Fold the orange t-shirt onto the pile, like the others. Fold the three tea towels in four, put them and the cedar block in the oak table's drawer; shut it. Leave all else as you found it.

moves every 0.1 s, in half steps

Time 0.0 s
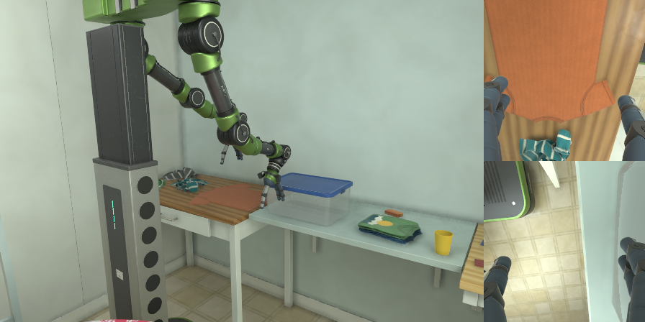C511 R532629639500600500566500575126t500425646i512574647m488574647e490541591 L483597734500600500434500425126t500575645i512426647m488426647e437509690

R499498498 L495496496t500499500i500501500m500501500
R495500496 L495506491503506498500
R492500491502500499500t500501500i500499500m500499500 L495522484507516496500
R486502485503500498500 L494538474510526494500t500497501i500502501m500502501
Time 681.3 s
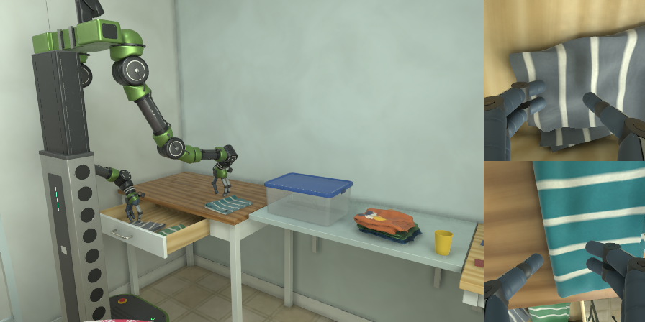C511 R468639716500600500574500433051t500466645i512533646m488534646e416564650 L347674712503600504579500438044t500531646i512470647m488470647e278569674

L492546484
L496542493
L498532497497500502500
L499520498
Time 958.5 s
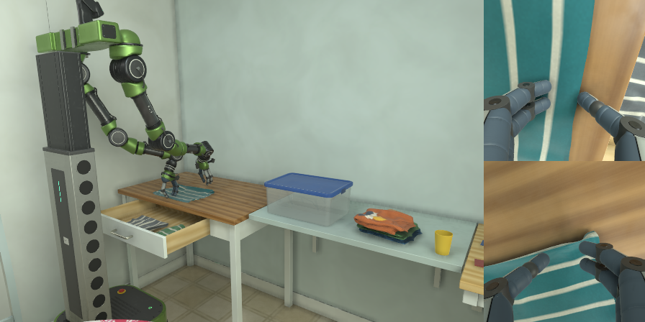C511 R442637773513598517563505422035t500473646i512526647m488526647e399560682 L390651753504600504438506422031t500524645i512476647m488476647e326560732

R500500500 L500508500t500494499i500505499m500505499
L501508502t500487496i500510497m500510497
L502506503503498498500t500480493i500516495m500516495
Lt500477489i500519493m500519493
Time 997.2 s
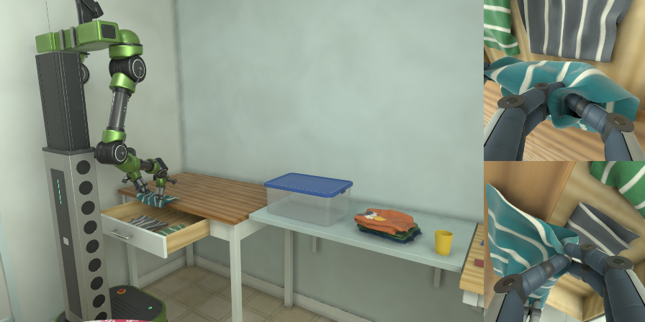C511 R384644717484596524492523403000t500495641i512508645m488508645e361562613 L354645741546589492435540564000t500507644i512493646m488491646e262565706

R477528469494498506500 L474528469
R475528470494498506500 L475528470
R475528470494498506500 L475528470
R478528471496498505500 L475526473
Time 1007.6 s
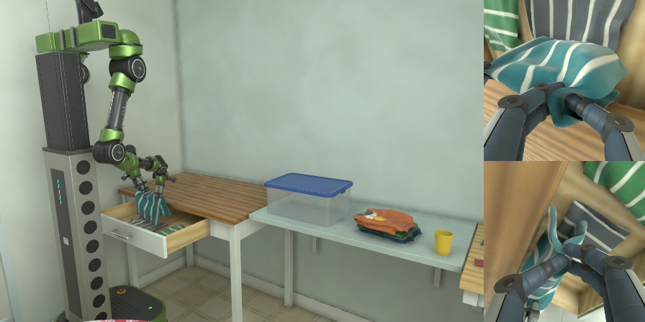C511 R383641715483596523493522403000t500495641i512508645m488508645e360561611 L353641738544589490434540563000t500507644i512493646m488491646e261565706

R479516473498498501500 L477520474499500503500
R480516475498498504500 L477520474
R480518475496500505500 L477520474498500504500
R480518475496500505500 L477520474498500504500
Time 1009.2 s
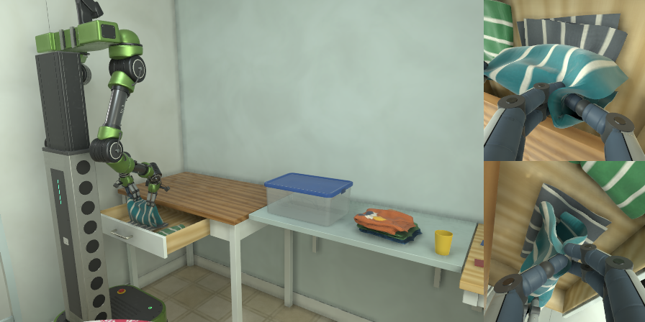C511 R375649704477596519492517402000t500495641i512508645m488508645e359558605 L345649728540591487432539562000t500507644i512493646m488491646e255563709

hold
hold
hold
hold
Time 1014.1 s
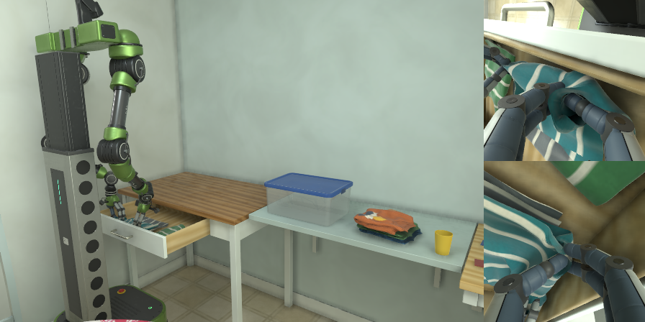C511 R360672685465593505495503400000t500495641i512508645m488508645e367559605 L328672707546577457430562536000t500507644i512493645m488491646e253562702

R496520493 L490522492487494489500
R497520495 L492522495487494489500
R498516497 L495516496490496492500
L497508499
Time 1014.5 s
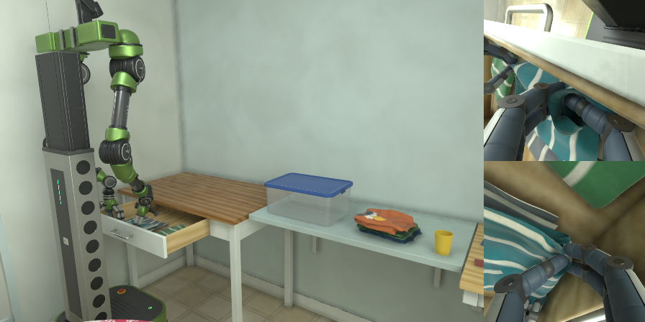C511 R359675684464593504495502400000t500495641i512508645m488508645e368560607 L327675706552571453433568529000t500507643i512493645m488491645e257562698

hold
hold
hold
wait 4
L499500503
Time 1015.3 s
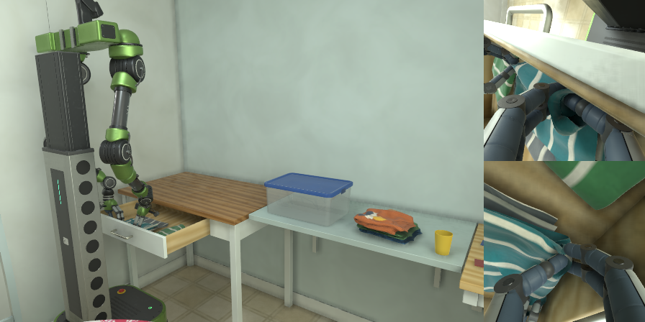C511 R359675684464593504495502400000t500495641i512508645m488508645e368560607 L327675706552571452434569529000t500507643i512493645m488491645e257562697

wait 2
L500500500
hold
Rt500515492i500486493m500486493
Rt500513494i500488495m500488495
R499498503t500511495i500489495
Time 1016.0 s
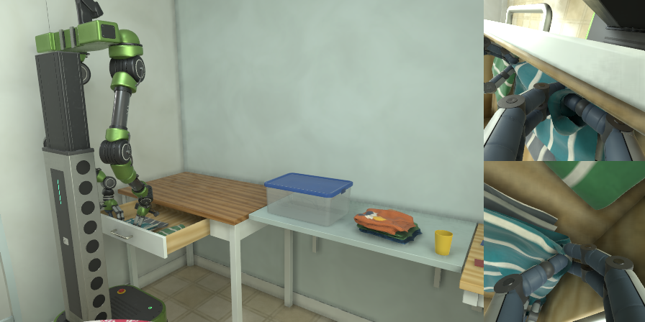C511 R359675684464593504495502400000t500495641i512508645m488508645e368560607 L327675706552570452434569529000t500507643i512493645m488491645e257562697

R500498504t500507497i500492497m500492497
R501498506t500496502i500501500m500501500
R501496506t500489503i500507501m500507501
R500494507t500488504i500508502m500508502
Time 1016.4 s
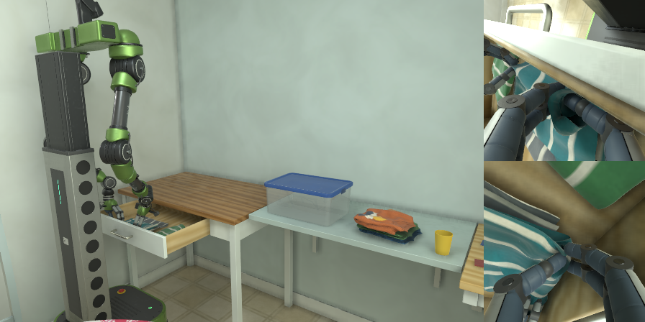C511 R359675685464593504495502400000t500492643i512509645m488509645e368560607 L327675706552571452434569529000t500507643i512493645m488491645e257562697

R500492507t500488502i500509501m500510501
R500490507t500494502m500506501
R501486509t500497500i500503500m500503500
R502482511
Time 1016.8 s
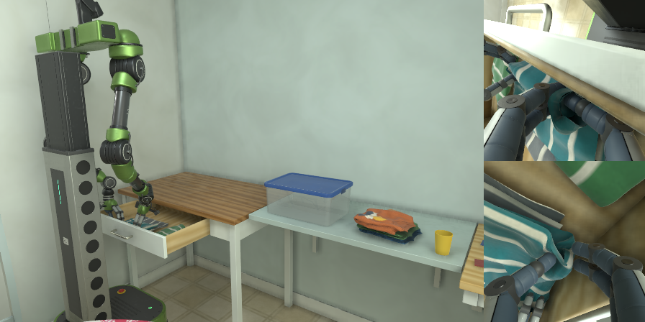C511 R359674686464593504495502400020t500481646i512518646m488518647e369560607 L327675706552571452434569529000t500507643i512493645m488491645e257562697

R503476512
R504474514
R503474517
R501478521501498502500
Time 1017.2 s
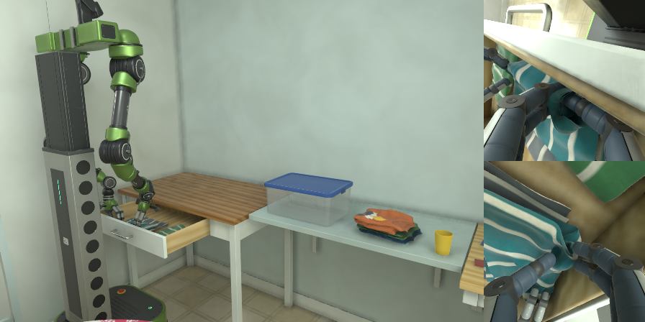C511 R360670688464593504495502400020t500481645i512518646m488518647e368560606 L327675706552571452434569529000t500507643i512493645m488491645e257562697

R496484528504492502500
R492488537507486503500
R484492551509482504500
R477494563509480504500
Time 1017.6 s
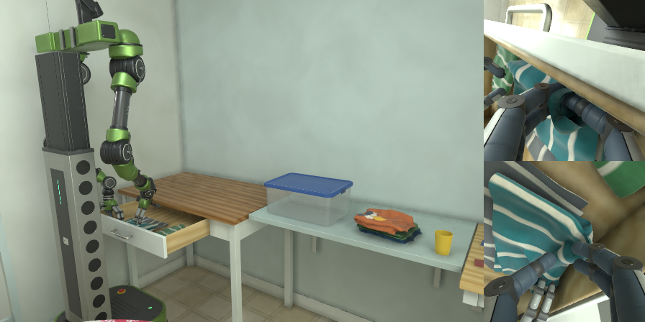C511 R359667694463593504501505400020t500481645i512518646m488518647e369561609 L327675706552571452434569529000t500507643i512493645m488491645e257562697

R467496573510480506500
R461496579510480506500
R458496581510480506500
R457496580509480504500
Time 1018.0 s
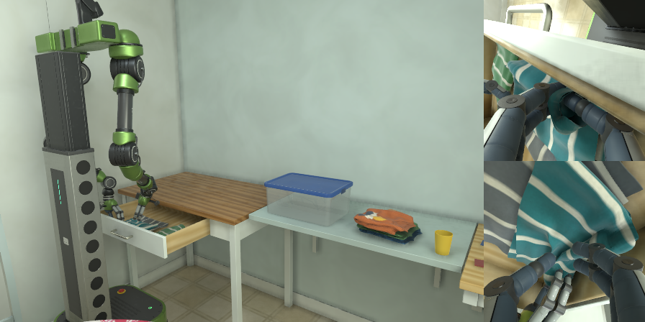C511 R353667706460591505512511401020t500481645i512518646m488518647e374565618 L327675706552571452433569529000t500507643i512493645m488491645e257562697

R456498571509480504500
R457498561509480504500
R459502548508486505500
R463504539
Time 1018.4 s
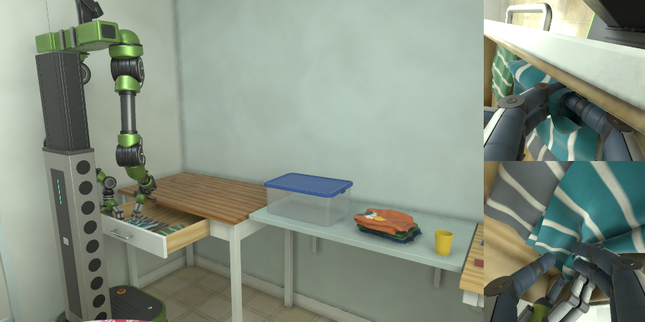C511 R346667717457590505523516404020t500481645i512518646m488518647e376568628 L327675706552571452434569529000t500507643i512493645m488491645e257562697

R466510532503498501500
R466514529
R470520527
R471520526
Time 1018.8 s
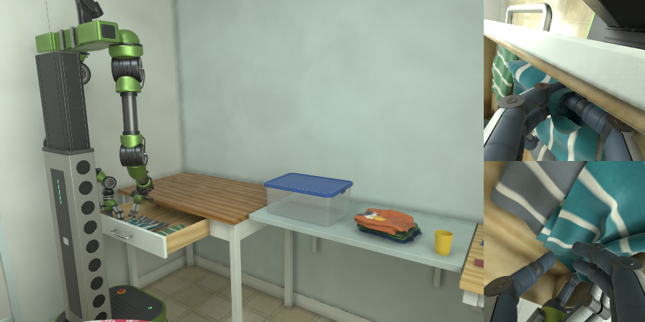C511 R340669722457590506524517404020t500481645i512518646m488518647e377569635 L327675706552571452434569529000t500507643i512493645m488491645e257562697

R477522521
R483520515
R487520510
R491518505
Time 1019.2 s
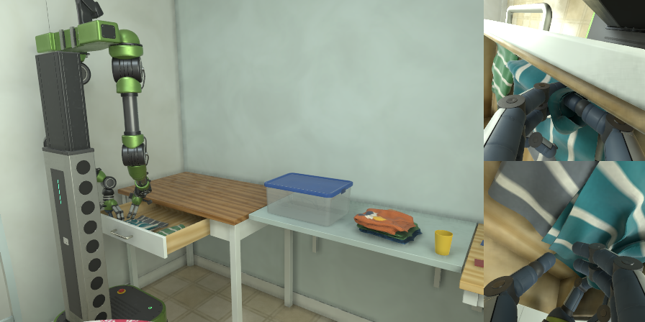C511 R337672725457590506524517404020t500481645i512518646m488518647e376569640 L327675706552571452434569529000t500507643i512493645m488491645e257562697

R495516503
R497516502
R498516501
R499516503
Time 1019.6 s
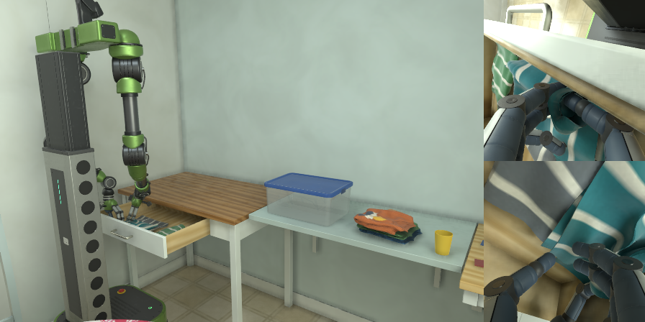C511 R336675726457590506524517404020t500481645i512518646m488518647e376570643 L327675706552571452434569529000t500507643i512493645m488491645e257562697

R503510505
R507506508
R510502508
R511500510
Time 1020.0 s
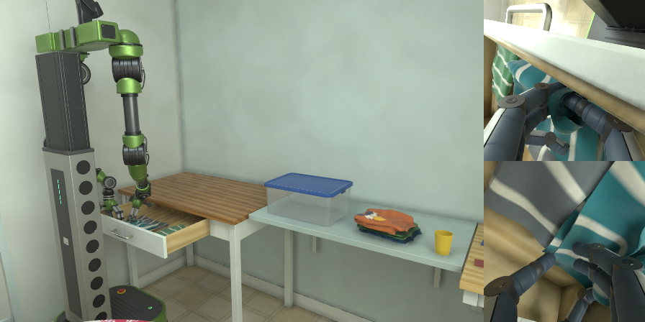C511 R337677727457590506524517404020t500481645i512518646m488518647e376570646 L327675706552571452434569529000t500507643i512493645m488491645e257562697

R511500510
R512500512
R513500511
R513500511
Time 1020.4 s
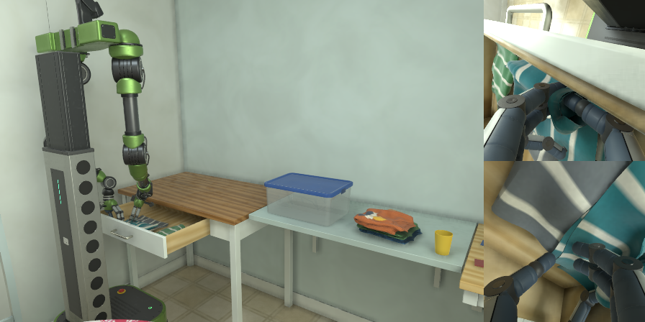C511 R339677729457590506524517404020t500481645i512518646m488518647e375570647 L327675706552571452434569529000t500507643i512493645m488491645e257562697

R512500509
R512500509
R512500509
R512500509
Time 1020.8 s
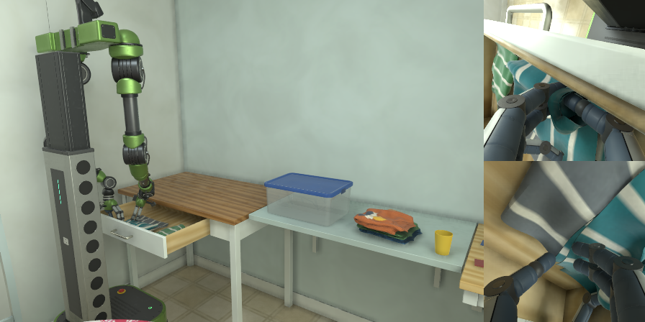C511 R341677730457590506524517404020t500481645i512518646m488518647e375570649 L327675706552571452434569529000t500507643i512493645m488491645e257562697

hold
R505498504
R501498502
hold
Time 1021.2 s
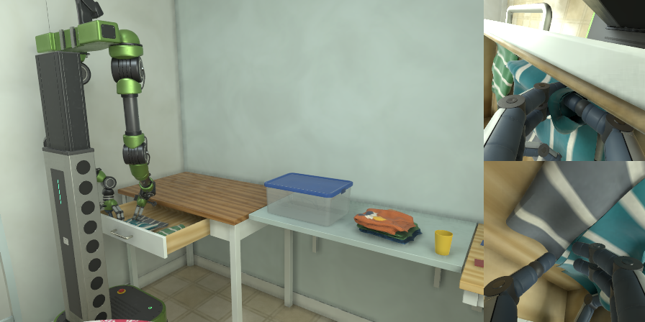C511 R342677731457590506524517404020t500481645i512518646m488518647e375570650 L327675706552571452434569529000t500507643i512493645m488491645e257562697

hold
R499492498
R499484498
R495482496
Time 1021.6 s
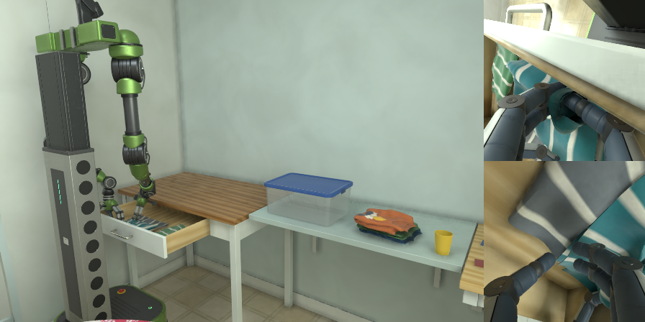C511 R342675731457590506524517404020t500481645i512518646m488518647e375570649 L327675706552570452434569529000t500507643i512493645m488491645e257562697

R491484493
R486490488
R480494482
R475498478
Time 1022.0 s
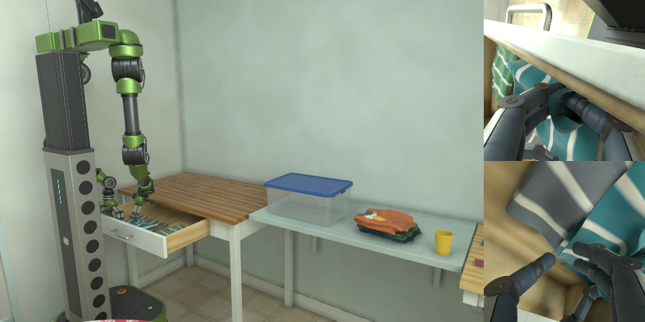C511 R339674730457590506524517404020t500481645i512518646m488518647e375570646 L327675706552571452434569529000t500507643i512493645m488491645e257562697

R473500474
R477506477
R482510481
R487514487
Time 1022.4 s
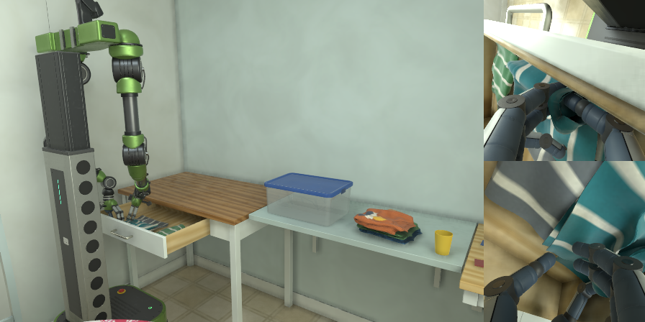C511 R336675726457590506524517404020t500481645i512518646m488518647e376570643 L327675706552571452434569529000t500507643i512493645m488491645e257562697

R494518490
R497516495
R499514498
R499510498
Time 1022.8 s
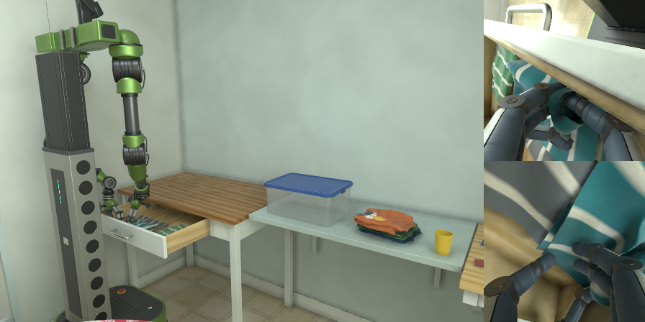C511 R335677725457590506524518404020t500481645i512518646m488518647e376570645 L327675706552571452434569529000t500507643i512493645m488491645e257562697

R500508500
R504504502
R509502507
R512500512
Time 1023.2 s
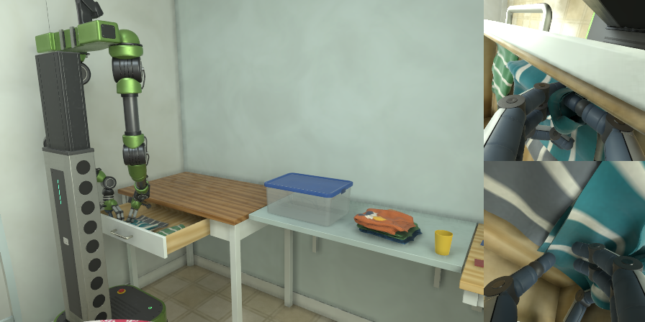C511 R336678726457590506524517404020t500481645i512517646m488518647e375570646 L327675706552571452434569529000t500507643i512493645m488491645e257562697

R513500513
R513500513i500501501
R514500512
R514500512i500501501
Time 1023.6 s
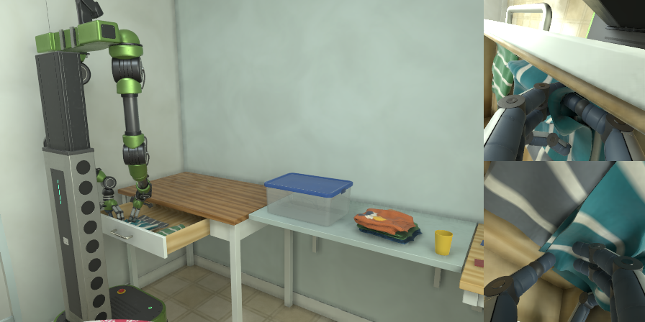C511 R338678728457590506524517404020t500481645i512518647m488518647e375570648 L327675706552571452434569529000t500507643i512493645m488492645e257562697

R514500512
R514500512
R514500512
R514500512
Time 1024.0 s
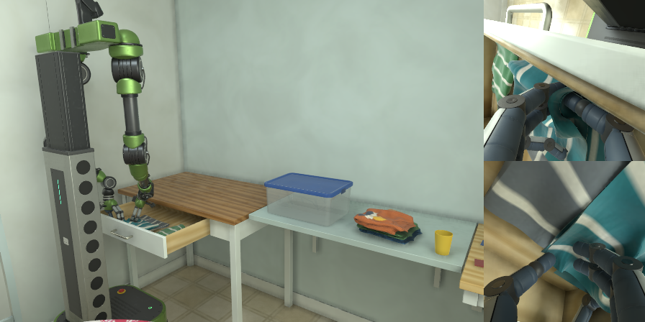C511 R340678730457590506523517404020t500481645i512519647m488518647e375570649 L327675706552571452434569529000t500507643i512493645m488492645e257562697

R514500512
hold
Ri500500499
hold
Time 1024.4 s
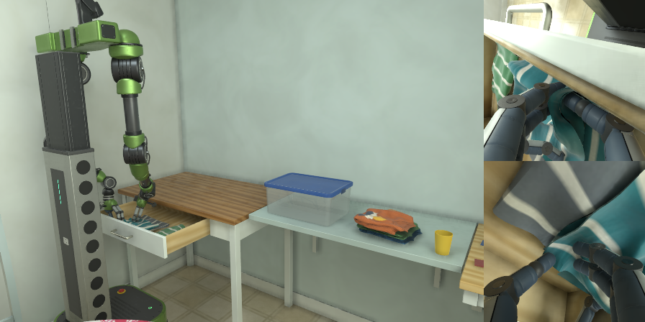C511 R341678731457590506524517404020t500481645i512518647m488518647e375570651 L327675706552571452434569529000t500507643i512493645m488492645e257562697

hold
R500500500
hold
Ri500500501
Ri500499501
hold
L500500500502500503500t500482490i500515493m500516493
L498502501504500507500t500492496i500507497m500508497
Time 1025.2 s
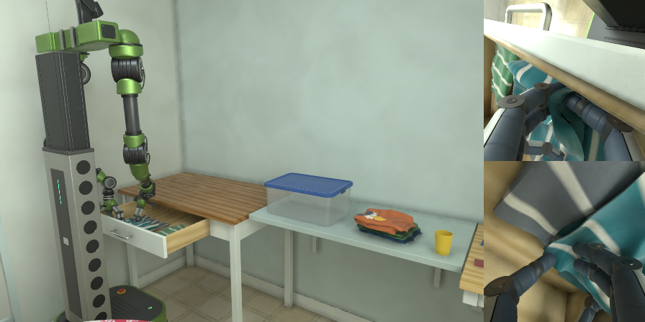C511 R342678731457590506524517404020t500481645i512518647m488518647e375570651 L327675706552571452433569529000t500507643i512493645m488491645e257562697

L497502502507502512500t500504501i500496500m500498500
L493500504508502514500t500505502i500496501m500498501
L494500506509502515500t500511502i500490501m500492501
L492500507510502517500t500508502i500494501m500495501
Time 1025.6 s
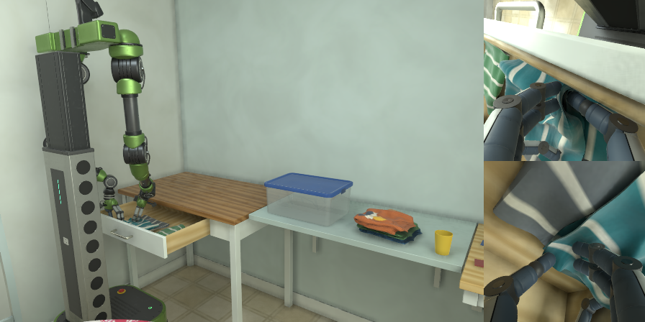C511 R342678731457590506524517404020t500481645i512518647m488518647e375570651 L325676707546577455428561533010t500515645i512487646m488487646e256562701

L492500507511502519500t500509501i500492501m500492501
L491498508511502519500t500501500i500499500m500498500
L491498508511502519500t500504500i500495500m500495500
Ri500500499 L489498509511502519500t500500499i500499500m500499500
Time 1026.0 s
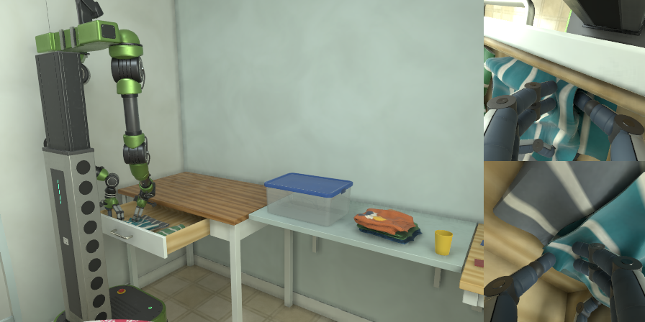C511 R342678731457590506524517404020t500481645i512518647m488518647e375570651 L324676709537584460423551537020t500520646i512482647m488482647e255563705

L487500510511502519500t500504500i500495500m500495500
L486500511511502519500t500500499i500499500m500499500
L486500511511502519500t500504500i500496500m500496500
L485500514511502519500t500501500i500499500m500499500
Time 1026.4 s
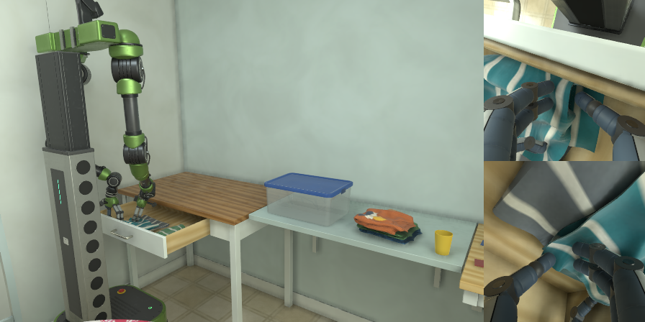C511 R341678731457590506524517404020t500481645i512518646m488518647e375570651 L321676711527590465418540541026t500522645i512479647m488479647e256563708

R500494500i500500501 L487500513511502519500t500504500i500496500m500496500
R500482500 L487500513511502519500
R501472497i500500501 L487496510508502516500
R502464496i500501500m500501500 L489492509503502512500i500499500m500499500
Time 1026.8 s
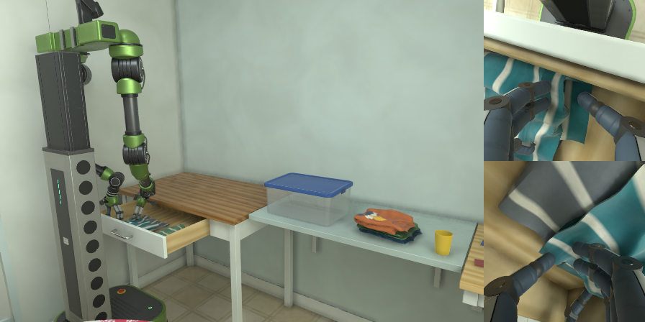C511 R342675731457590506524517404020t500481645i512518647m488518647e375570649 L319676713517594470415529544032t500525645i512476647m488476647e258564710

R504460495502496499500 L491484508501502509500
R506456494502492496500t500499500 L494474510
R512452493504486495500m500501500 L496466509499500505500
R518452487503484493500 L499462510498500504500
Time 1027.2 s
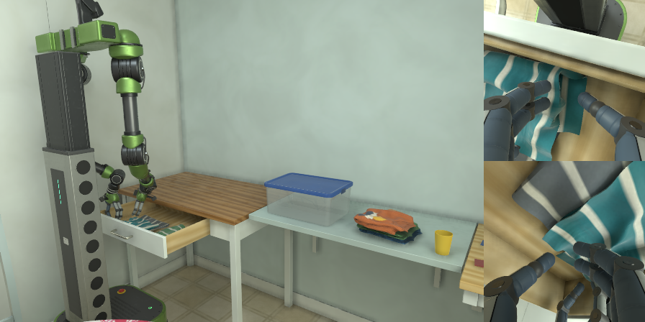C511 R343668731458591505529518406022t500480645i512519647m488519647e376569643 L317672715514594470414527544032t500525645i512476647m488476647e257564709

R527448484504482495500t500499500i500501500m500501500 L503460510
R533448478503482493500m500501500 L506458510
R541444475504482495500t500498500i500502500m500502500 L509456511501500497500
R548444471503482493500t500499500i500501500m500501500 L513454513m500501500
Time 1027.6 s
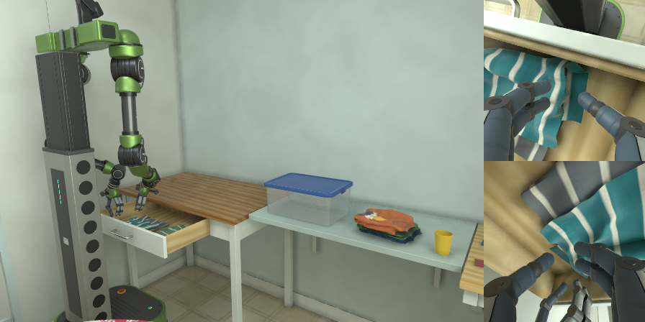C511 R349659727461592503539519410024t500479645i512520647m488520647e375569636 L319665717514594469414527544032t500525645i512476647m488476647e255563707

R557440466504482495500t500498500i500502500m500502500 L515452517t500499500
R565438464503482493500t500499500i500501500m500501500 L518450522501500497500
R570436458505482492500t500498500i500502500m500502500 L520446525
R577434457505482492500t500499500i500501500m500501500 L524442528501500497500
